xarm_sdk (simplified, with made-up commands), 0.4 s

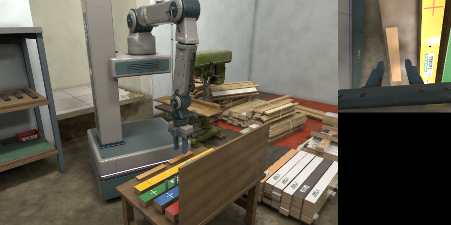R 93 -375 314, 0 0 -100, 29 -96 0, 43. Base. Camera -356 -1255 831, 39 86 -33, 91 -42 -1
arm.set_servo_cartesian([93.2, -374.5, 313.7, 179.9, 0.3, 17.0])
arm.set_gripper_position(329)
base.move(0.0, 0.0, 0.0)

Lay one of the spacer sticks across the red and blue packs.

arm.set_servo_cartesian([96.5, -373.4, 275.8, 179.7, 0.3, 17.0])
